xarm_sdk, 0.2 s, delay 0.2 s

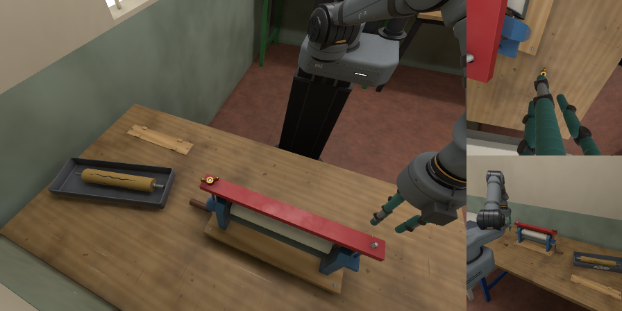R 561 252 166, 0 2 -100, -45 -89 -2, 46. Base. Camera 892 7 690, -54 -27 -80, -41 91 -2
arm.set_servo_cartesian([561.3, 252.2, 166.1, -178.8, 0.7, -26.7])
arm.set_gripper_position(308)
base.move(0.0, 0.0, 0.0)

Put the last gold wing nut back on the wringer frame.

arm.set_servo_cartesian([554.2, 283.6, 87.1, -178.3, 0.7, -20.3])
